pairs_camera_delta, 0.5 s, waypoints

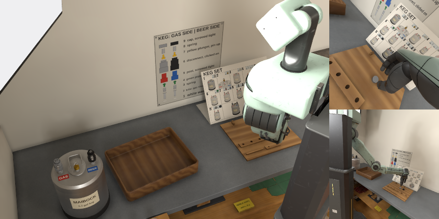R 520 43 1915, 2 77 63, -65 -47 60, 34, tips 19 30 149, 31 83 150, 8 83 150, -13 48 80. Base. Camera 2115, -3 -77 -64

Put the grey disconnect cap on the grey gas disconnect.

position x=-4 y=+42 z=+37 rotation rx=+0.2 ry=+0.2 rz=-0.3 thumb thumb_x=+0 thumb_y=+1 thumb_z=+0 index index_x=+0 index_y=+0 index_z=+0 ring ring_x=+0 ring_y=+0 ring_z=+0 | base forward=+0 left=+0 turn_left=+0.0
